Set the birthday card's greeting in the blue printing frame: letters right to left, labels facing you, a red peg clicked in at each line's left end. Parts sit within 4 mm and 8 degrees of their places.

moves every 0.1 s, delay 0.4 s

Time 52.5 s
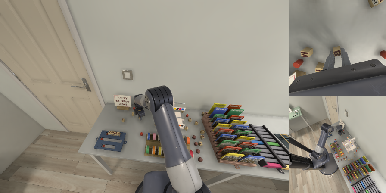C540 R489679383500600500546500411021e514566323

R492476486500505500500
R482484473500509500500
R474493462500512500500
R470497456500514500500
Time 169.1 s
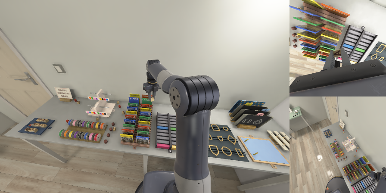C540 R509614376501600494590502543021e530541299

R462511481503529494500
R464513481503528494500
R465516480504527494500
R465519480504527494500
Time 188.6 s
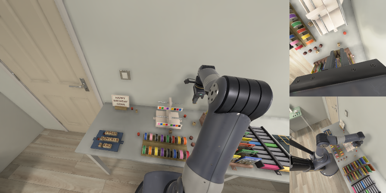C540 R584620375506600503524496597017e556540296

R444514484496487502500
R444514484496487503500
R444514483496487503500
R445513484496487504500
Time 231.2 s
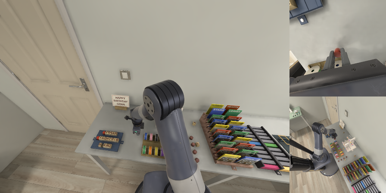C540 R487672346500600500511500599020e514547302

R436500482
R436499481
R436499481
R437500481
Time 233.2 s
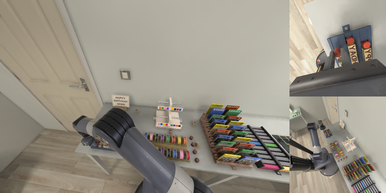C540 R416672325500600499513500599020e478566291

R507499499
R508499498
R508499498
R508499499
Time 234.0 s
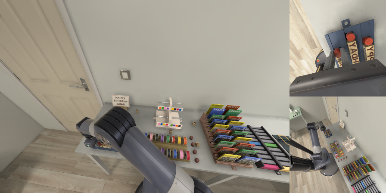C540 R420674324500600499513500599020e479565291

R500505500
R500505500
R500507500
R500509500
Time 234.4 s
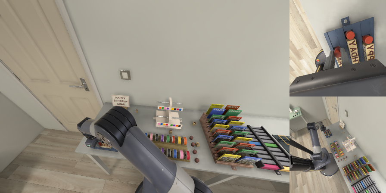C540 R421675324500600500513500599020e479564291

R501511500
R501513500
R501514500
R501514500
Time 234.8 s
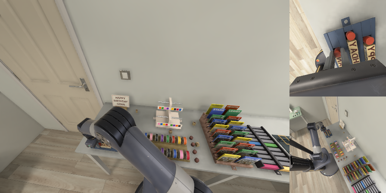C540 R420676324500600499513500599020e478565292

R501514500
hold
hold
R501514500
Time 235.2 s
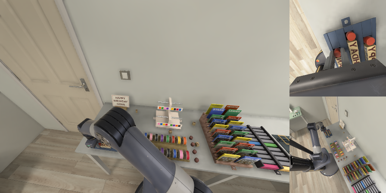C540 R420677325500600500513500599020e478566292

R501515500
hold
hold
R501507500
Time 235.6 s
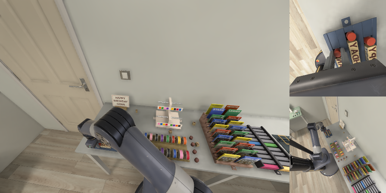C540 R420677324500600500513500599020e478566292

R501502500
R501499500
R501498500
hold
hold
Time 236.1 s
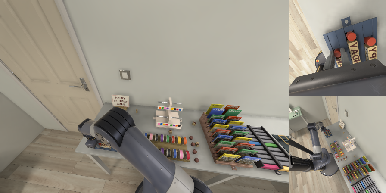C540 R420677324500600500513500599020e478566292

hold
R501499500
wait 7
R501499500500500500516
hold
hold
hold
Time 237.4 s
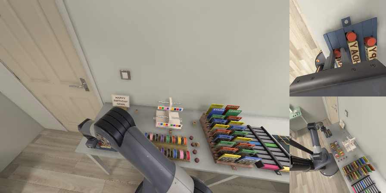C540 R420677324500600499513501599020e478566292

R501499499
R501493499
R501485500
R501474500
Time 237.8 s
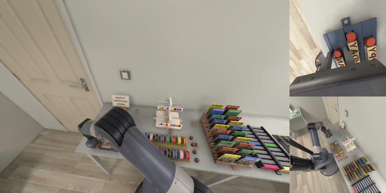C540 R420677324500600499513501599036e478566292

R501467500501500501500
R501473499
R501484499500500500500
R500493500
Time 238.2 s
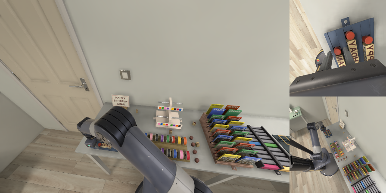C540 R421673324500600499513501599036e479564291

hold
hold
hold
hold
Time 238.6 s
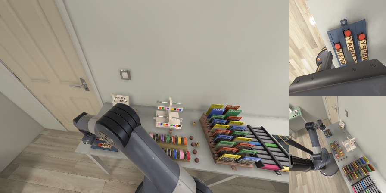C540 R420663324500600500513500599036e483559289

hold
hold
R500500499
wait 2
R501499500500500500540
R501495500500500500540
R502489500500500500540
R502475500500500500540
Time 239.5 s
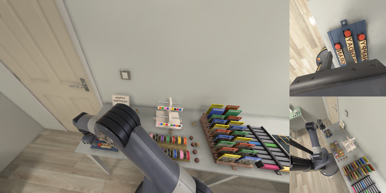C540 R420663324500600500513500599036e483559289

R505463499500500500540
R518460497500500500540
R530465496500500500534
R529478497
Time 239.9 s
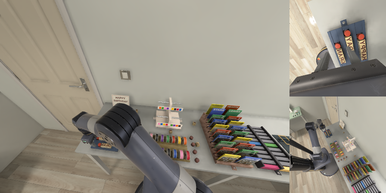C540 R420661324500600500513500599058e484558289

R521490497
R511497498
hold
hold
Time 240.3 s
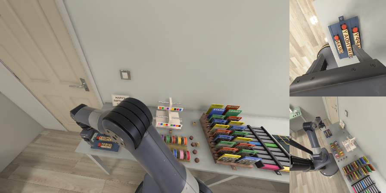C540 R427646323500600500513500599094e493549285

hold
hold
hold
hold
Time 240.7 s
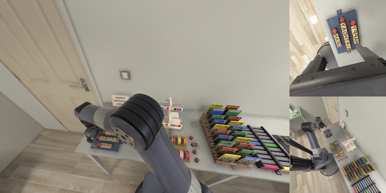C540 R433643323500600500513500599110e497546283

hold
hold
hold
hold
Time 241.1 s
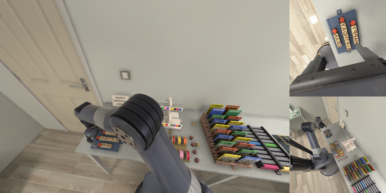C540 R433643323500600500513500599110e497546283

hold
hold
hold
hold
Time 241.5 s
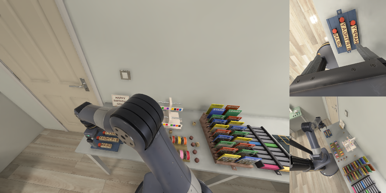C540 R433643323500600500513500599110e497546283

done
